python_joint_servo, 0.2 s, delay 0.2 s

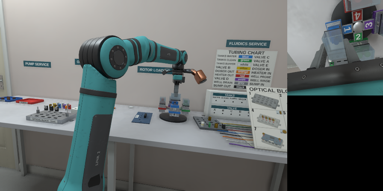R joints 45 5 83 0 91 61, 521 -457 180, 0 0 -100, 96 -28 0, 39. Base. Camera -320 -126 312, 97 -15 -17, -14 -99 5
arm.servo_j([0.781, 0.091, 1.456, -0.002, 1.596, 1.070])
arm.gripper.move(0.039)
base.move(0.000, 0.000, 0.000)

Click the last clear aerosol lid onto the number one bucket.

arm.servo_j([0.781, 0.086, 1.527, -0.002, 1.530, 1.070])
arm.gripper.move(0.029)
